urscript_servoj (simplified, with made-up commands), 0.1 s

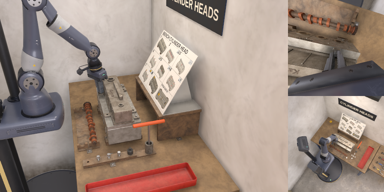R joints -5 18 117 0 39 155, 380 28 126, 9 0 -100, -50 86 -4, 11. Torso joints 545. Base. Camera 261 -1239 793, 24 84 -49, 96 -28 -1
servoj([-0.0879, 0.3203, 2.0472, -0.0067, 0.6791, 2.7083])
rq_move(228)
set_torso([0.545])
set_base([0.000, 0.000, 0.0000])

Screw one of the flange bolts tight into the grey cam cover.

servoj([-0.0931, 0.3201, 2.0490, -0.0218, 0.6772, 2.7241])
rq_move(194)
